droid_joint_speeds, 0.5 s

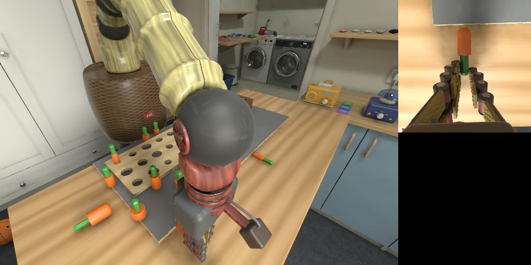R joints 16 69 10 39 -2 66 160, 805 -235 43, -8 -1 -100, -7 100 -1, 14. Torso joints 263. Camera 933 -354 419, -61 57 -55, 69 72 -2

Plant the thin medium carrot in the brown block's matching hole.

[-0.03, -0.93, 0.44, 0.85, 0.31, -0.77, -0.52, 1.00, 0.000]
